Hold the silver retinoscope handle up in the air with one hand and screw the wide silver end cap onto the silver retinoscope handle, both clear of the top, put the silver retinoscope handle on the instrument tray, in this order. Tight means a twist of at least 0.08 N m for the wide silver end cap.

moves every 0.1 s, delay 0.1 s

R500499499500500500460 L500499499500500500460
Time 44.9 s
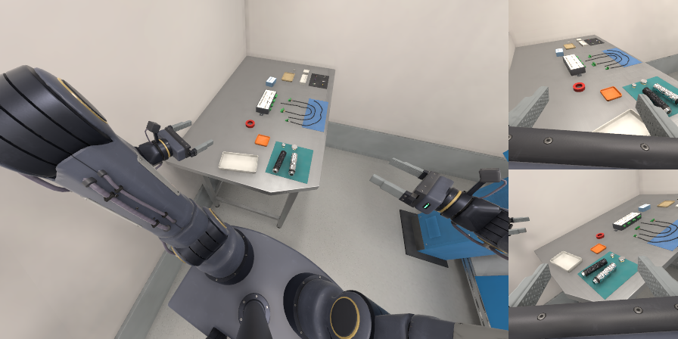C556 R588598317440521577580517557110e585534227 L451609366564522574573513433110e441532288

R495503503498501500460 L504502502499500501460
R488508509496501499460 L511506508499500503460
R479515517492503498500 L519511514497499505500
R473521523487504496460 L526515520493499506500
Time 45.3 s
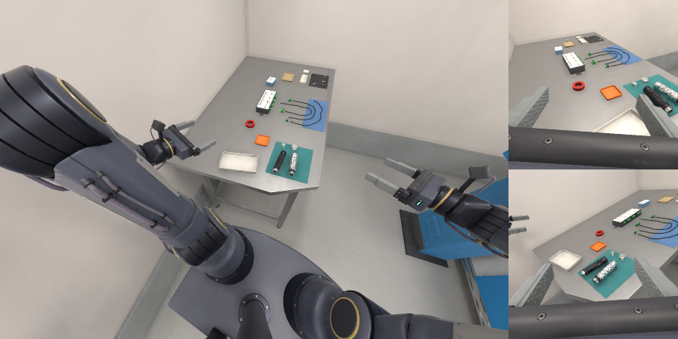C556 R585600320441525577581519556094e585534227 L454611368563525573572515433104e440532288

R471522524484506495463 L531518523490499505460
R473522522484507495500 L533520524487500503463
R475520520484508495500 L533520523486501504500
R476520519483508495500 L532519522486503507500
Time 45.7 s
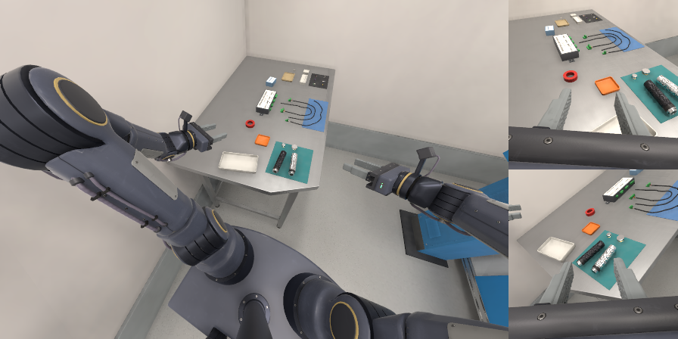C556 R573610330450545574587525543050e584533229 L468619378561540568572508431047e438533291

R478518518484508495500 L528517519489504510500
R480517517485508495500 L522514515492503513500
R479517516485509494500 L518512512494503515500
R479517516485509494500 L515510511496503516500
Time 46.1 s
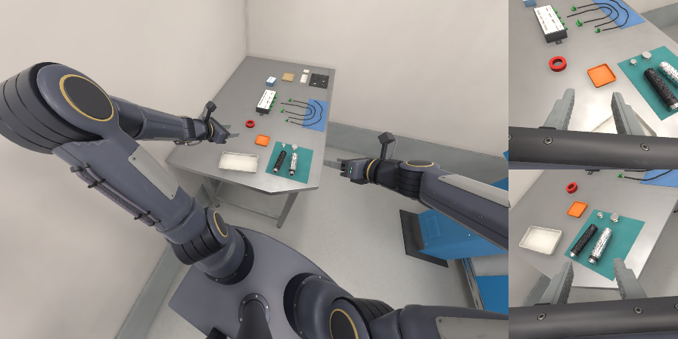C556 R564618338462565566593527526050e581532235 L479626386556559558567509426046e436535298

R481516516485509495500 L512510510497503516500
R482517515486510495500 L511508509498502515500
R482518514487510494500 L511508509498502515500
R482518514487510493500 L512508509498502515500
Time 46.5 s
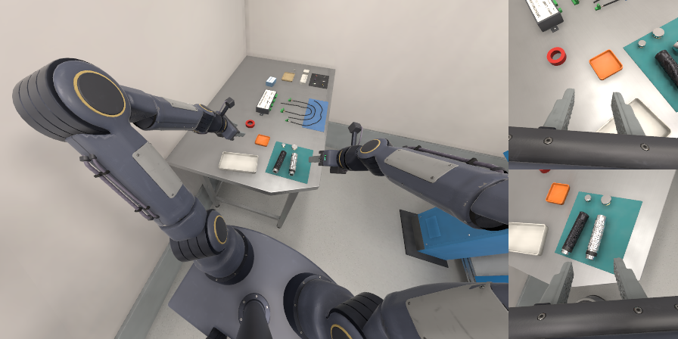C556 R556625345476581554597523508050e570531248 L485631390544573553560520423046e438536303

R483519515487511493500e438509534 L512509509497501515500
R482522516487511493500e430517536 L513509510497501516500
R481526517487511493500e426527537 L515509512497502516500e539501518
R483531518488511493500e428538538 L518510514496502515500e541504519
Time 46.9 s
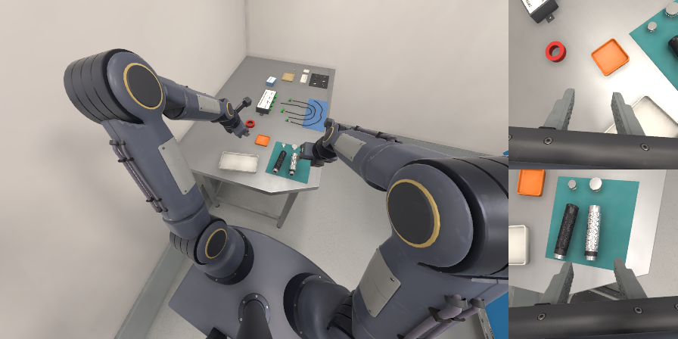C556 R549633351490590542599514492050e545535263 L489634394530582549554528421046e450536309

R487533517490510493500e437544534 L518510514496501513500e540507520
R493533513492508494500e451544530 L521510514496501510500
R498529508495505496500e469536523 L519509512497501507500
R500523505e483525515 L515507509
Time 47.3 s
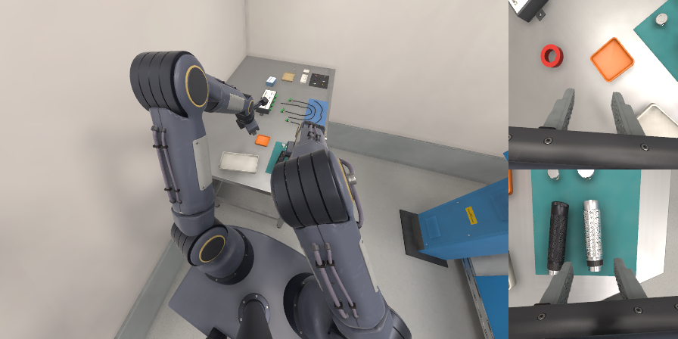C556 R544648359506596526597501476050e518552277 L498640402514589543546533417046e466538317

R501515502e490517510 L511504506
R501507500500500500500e496509506
hold
L501499498
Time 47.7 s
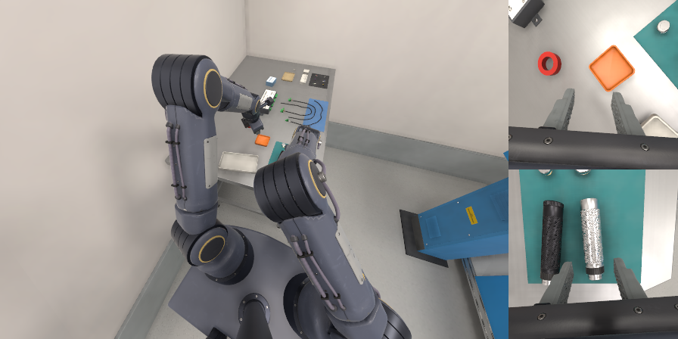C556 R544654360507597525597500475050e513560281 L501641404512590543545533417046e472541321

hold
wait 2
R501498498 L500498498
hold
hold
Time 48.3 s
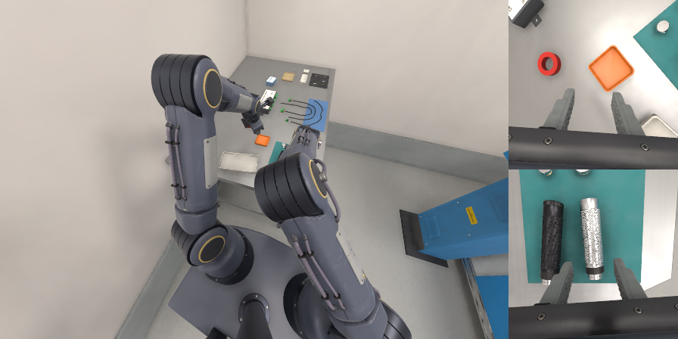C556 R544654360507597525597500475050e513559281 L501641404513590543545533417046e471541321

hold
R501507501e496508505
R501515503e493516510
R502520504e495517512
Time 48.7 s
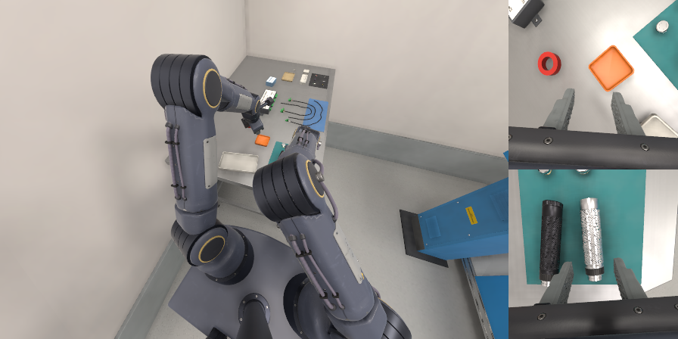C556 R544655360507597525597500475050e513560282 L501641404513590543545533417046e471541321

R502521504
R502519504
R502515503
R501510502
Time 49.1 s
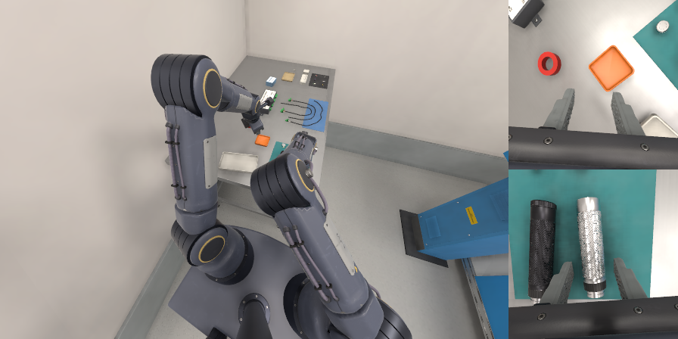C556 R545664362507597525597500475050e512567287 L501641404513590543545533417046e471541321

R501506501
R500503500
hold
hold
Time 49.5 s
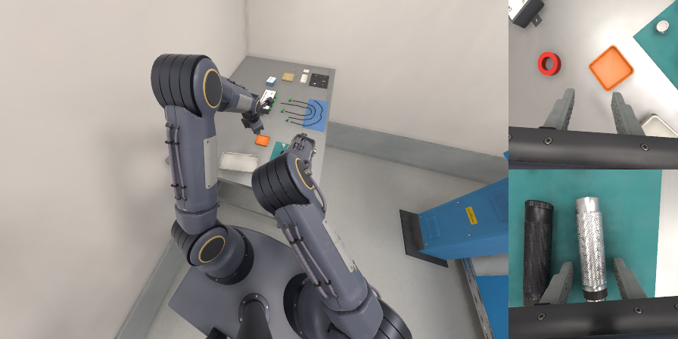C556 R545667363507597525597500475050e512569289 L501641404513590543545533417046e471541321

R501499498500500500468
hold
hold
R500499499
hold
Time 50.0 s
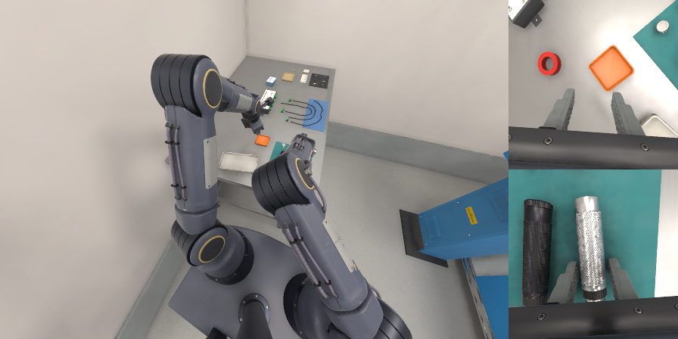C556 R545667363507597525597500475030e512569289 L501641404513590543545533417046e471541321

hold
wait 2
R499489498
R498480496502498500500
R498478497507495500500
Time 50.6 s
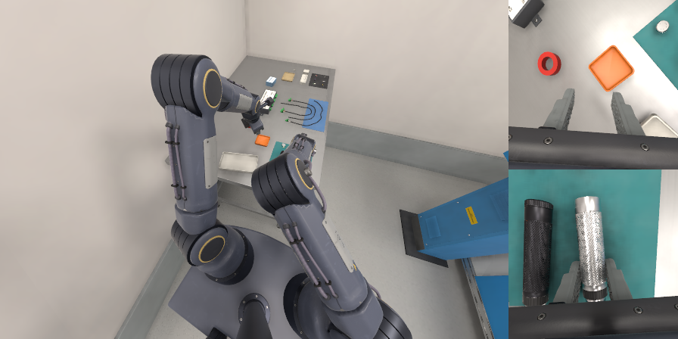C556 R545666363507597525597500475029e512568288 L501641404513590543545533417046e471541321

R499482499512492500500
R499485500514490499500
R499487501515489498500
R499489501515489498500
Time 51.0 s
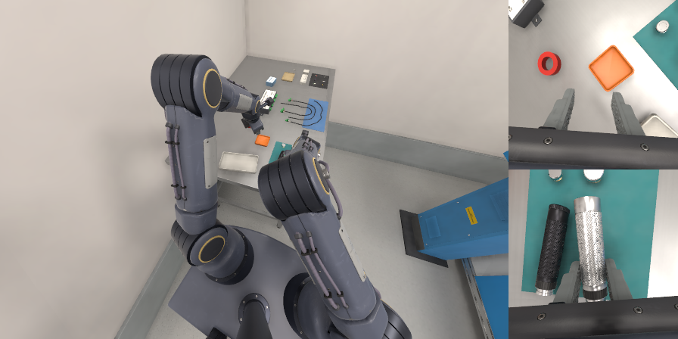C556 R544658363504592539599502486029e515558282 L501641404513590543545533417046e471541321

R499490500515490498500 L502499499
R499491499513492497500 L506499501
R500494498510493497500 L510499503499500501500
R500494498509494497500 L511499504498501501500
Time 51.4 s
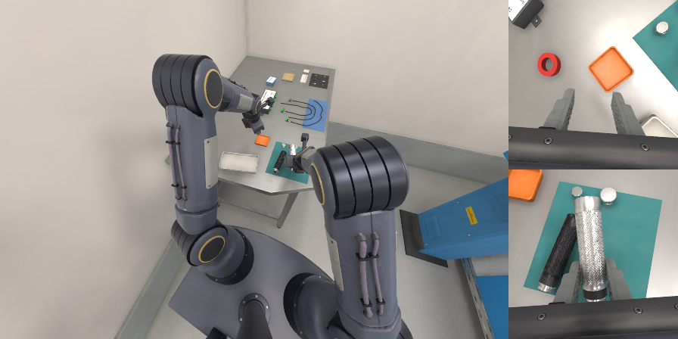C556 R543654364500582558600500500029e535547279 L502641404513590543545533417046e472541321

R501490500511493497500 L518498507497502502500
R499486501515491496500 L528498511495503503500
R498486502517491496500 L537498513493504504500
R497487501517491496500 L540500512492505504500
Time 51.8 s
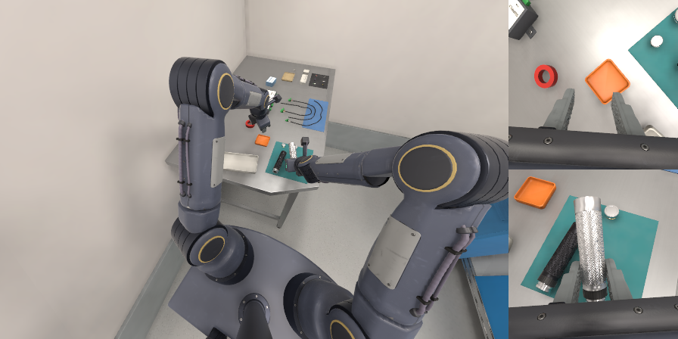C556 R543651364498571570599493510029e566546281 L510641408511592538541530414046e478544325

R497488500516492495500 L542500507491505504500
R497488499517492494500 L544501501490506505500
R498488499517493493500 L544502492489507505500
R499488499517493493500 L542503484489507504500
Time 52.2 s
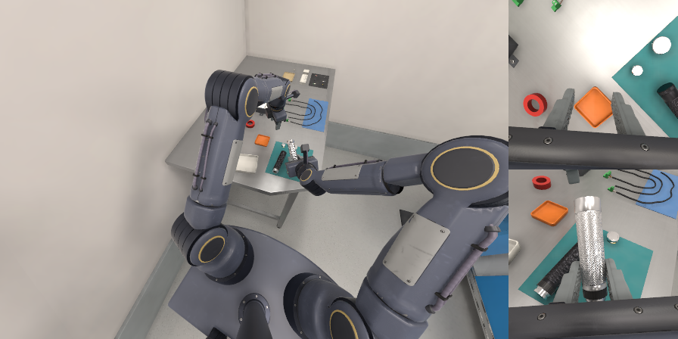C556 R542646364494553585596481519029e579551282 L528642411507597524533521408046e489555333

R498488498517494493500 L539505477489506504500
R498488497516495493500 L536508473490506503500
R498487497516495493500 L531513474492505503500
R499487497515496493500 L523518479494504502500
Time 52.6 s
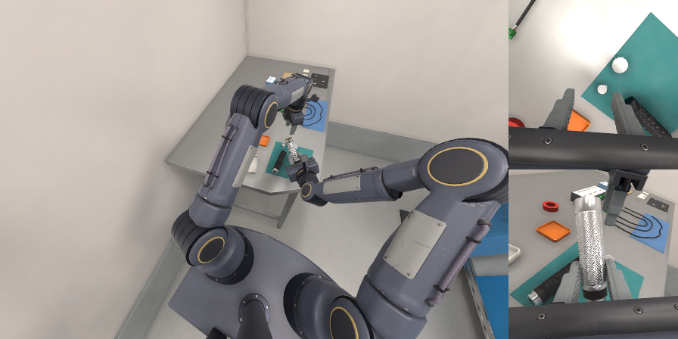C556 R542642364491535593593469521029e582556286 L543644404503599510524509403046e500564335

R499488496513497494500 L515522485495503501500
R498490496511498495500 L507522492
R498491497509498496500 L502519497498501500500
R499493497506499498500 L500514498499500500500
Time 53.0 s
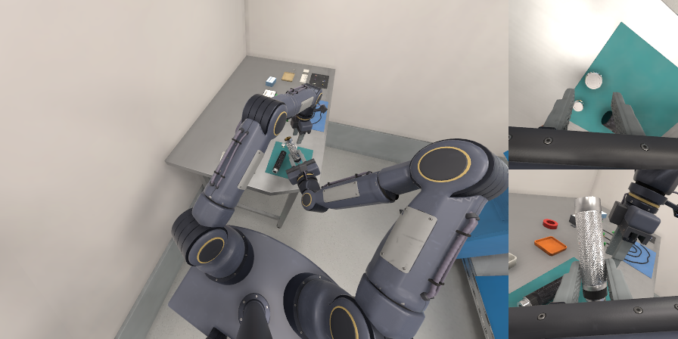C556 R541637362488515598588455518029e583560289 L552653396500600501519501402046e506570336

R500496498504500499500 L499507499
L499503499
hold
hold
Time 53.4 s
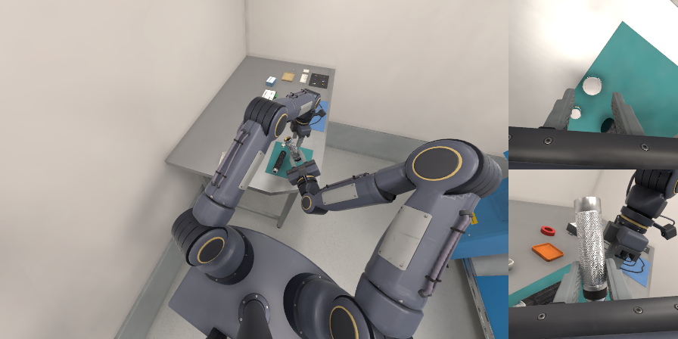C556 R541635362487508599586452515029e583561290 L552657396500600500519500402046e506572337

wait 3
L499499499
hold
L499499499
hold
hold
L499508499
L499516499
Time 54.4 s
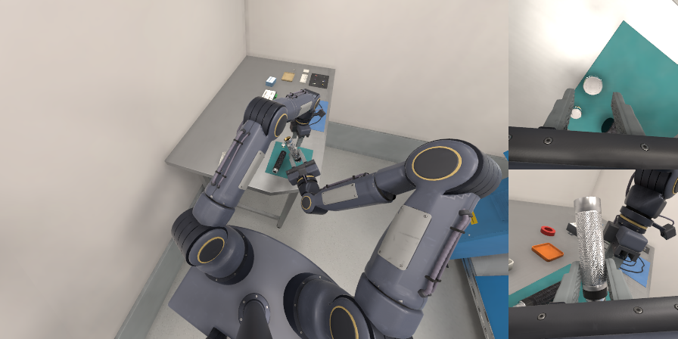C556 R541635362487509599586452515029e583561290 L552657396500600500519500402046e506572337

L499519499
L500516500
L500513499
L500509499
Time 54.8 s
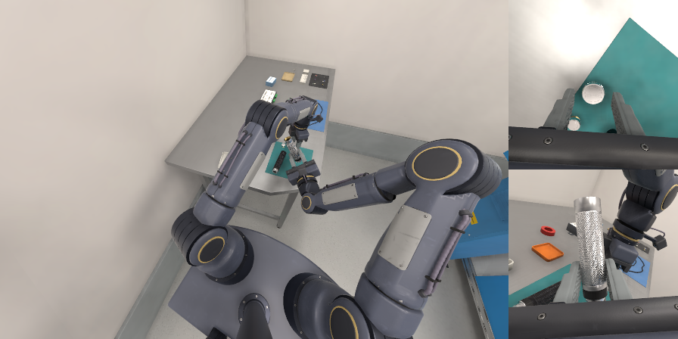C556 R541635362487509599586452515029e583561290 L551665396500600500519500402046e507575339

L500504499
hold
hold
L500499499500500500472
hold
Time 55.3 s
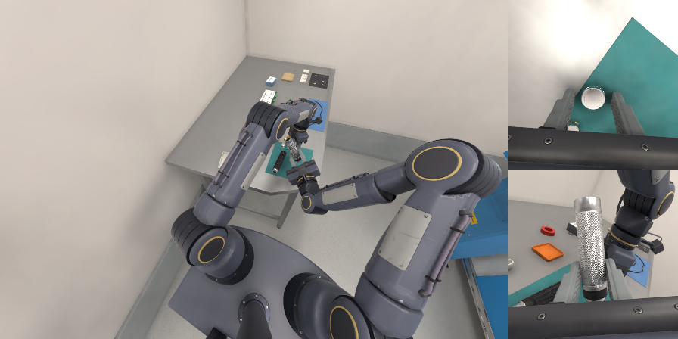C556 R541635362487509599586452515029e583561290 L551667396500600500519500402046e508577339

hold
hold
hold
hold
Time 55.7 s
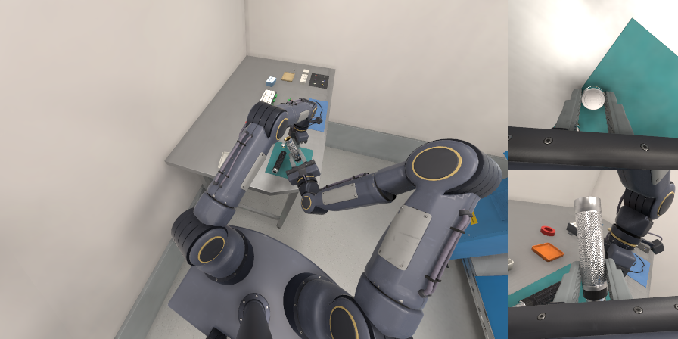C556 R541635362487509599586452515029e583561290 L552667396500600500519500402028e508577339

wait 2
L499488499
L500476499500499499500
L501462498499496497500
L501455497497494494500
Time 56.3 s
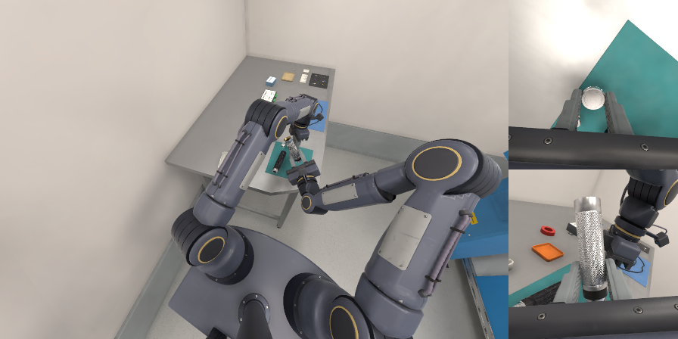C556 R541635362487509599586452515029e583561290 L552661396501600500520499402028e507574338

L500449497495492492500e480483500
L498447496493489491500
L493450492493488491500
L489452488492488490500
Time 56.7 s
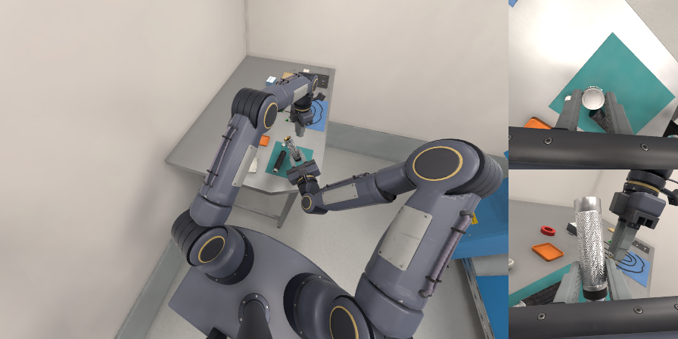C556 R541635362487509599586452515029e583561290 L552642395512599494531491405028e499566337

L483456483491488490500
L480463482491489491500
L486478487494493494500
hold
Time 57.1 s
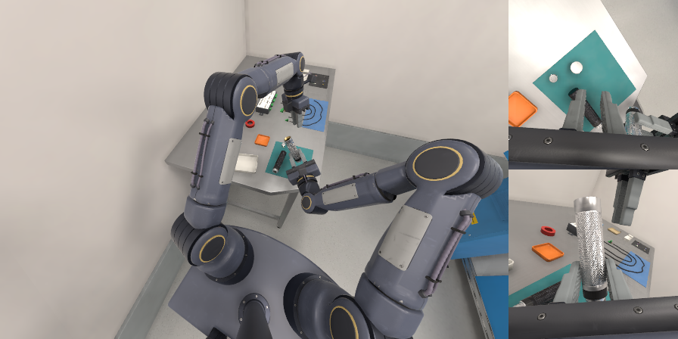C556 R541635362487509599586452515029e583561290 L545622389529595485545473415018e487554333

hold
L503509500502502502528
L505519500504505503500
L508527501506508506500
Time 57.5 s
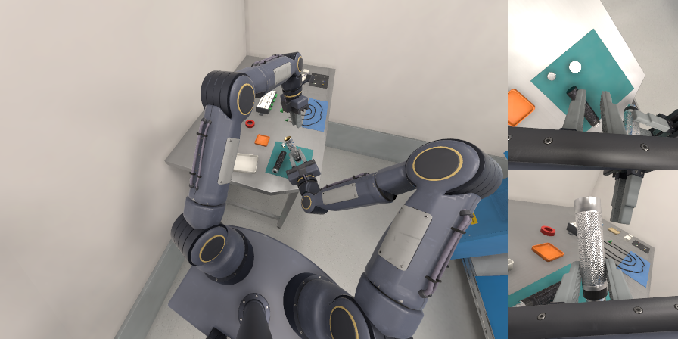C556 R541635362487509599586452515029e583561290 L545625389528595485544474414018e486553333

L508531502507510508500
L508533502508512509500
L506532501508513510500
L505532501508512510500
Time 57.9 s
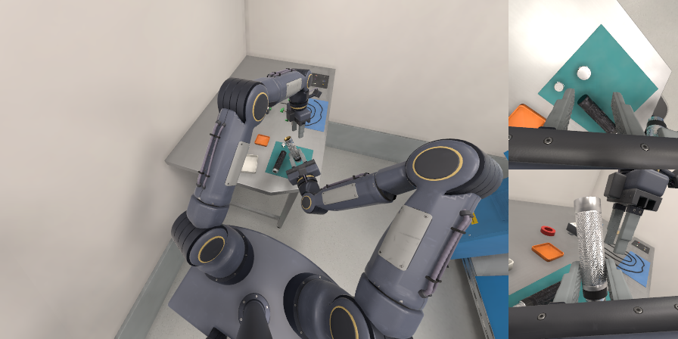C556 R541635362487509599586452515029e583561290 L548636390517598491534485407046e493558334

L504531502507511509500
L502530501505509508500
L501528500504507506500
L500521500
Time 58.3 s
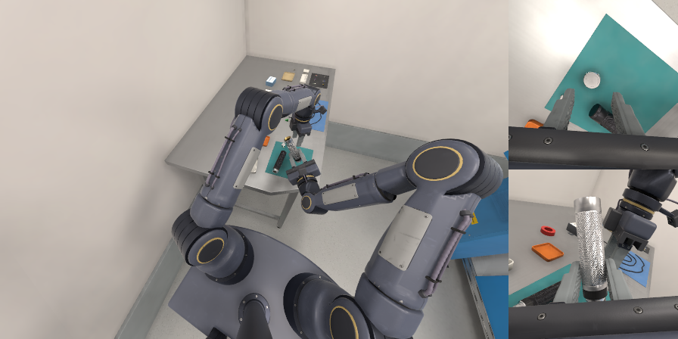C556 R541635362487509599586452515029e583561290 L550650390502600498520498402046e502564334

L499516499
L499508499500500500500
hold
L500499499
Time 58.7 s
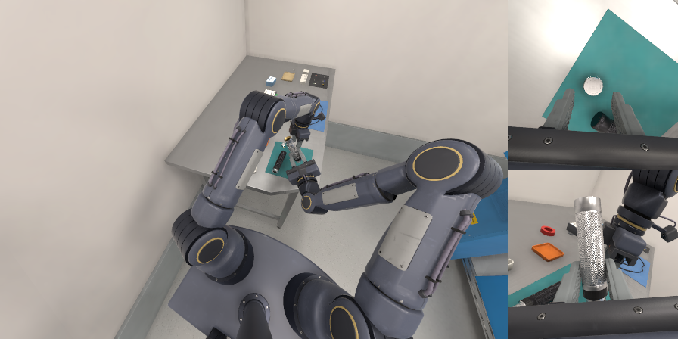C556 R541635362487509599586452515029e583561290 L550657391500600500517500401046e504566335

hold
L500500499
L500508499
L500516499
L499519499
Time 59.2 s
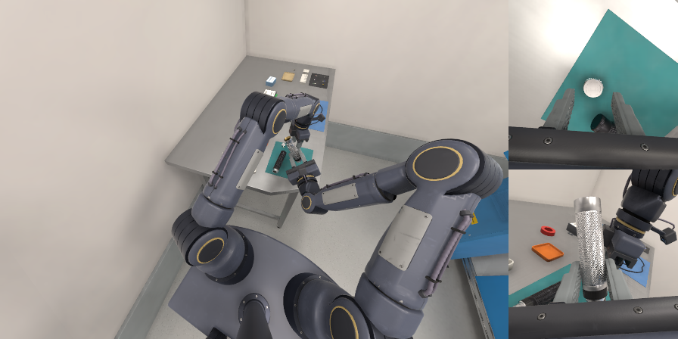C556 R541635362487509599586452515029e583561290 L550658391500600500517500401046e505567335

L499517499
L500512499
L500508499
hold
